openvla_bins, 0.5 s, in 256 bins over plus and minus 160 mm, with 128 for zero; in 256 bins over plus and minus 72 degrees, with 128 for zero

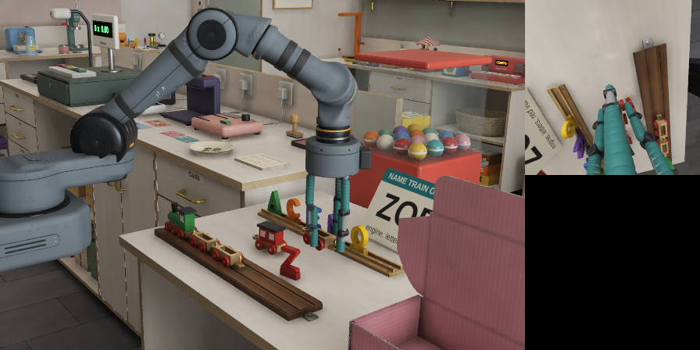R 132 125 1292, 1 96 28, -47 25 -85, 47. Base. Camera 572, 1 -96 -28

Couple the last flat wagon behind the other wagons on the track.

40 138 114 128 123 127 75 128 128 128
